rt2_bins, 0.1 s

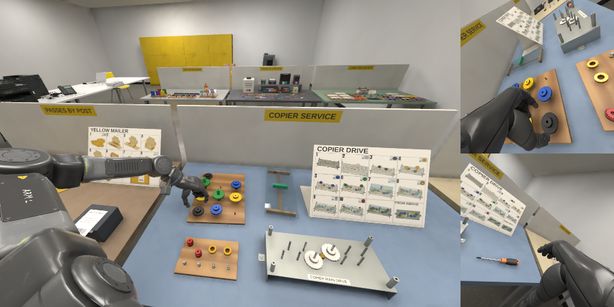R 405 -411 222, 42 2 -91, 91 5 42, 96, tips 15 -12 123, 21 106 124, 4 106 125, -13 107 122, -28 104 102. L 373 474 76, -1 0 -100, -82 57 0, 36, tips 15 -12 125, 15 -82 125, 6 -44 74, -10 -40 66, -21 -39 60. Base. Head 38 30. Camera 80 56 609, 66 53 -52, 62 -79 -2

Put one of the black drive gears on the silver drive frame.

0 128 128 128 128 128 128 0 128 128 128 128 128 128 128 128 128 128 128 128 128 128 128 128 128 125 128 128 128 159 128 128 128 128 128 128 128 128 128 128 128 128 128 128 128 128 128 128 128 128
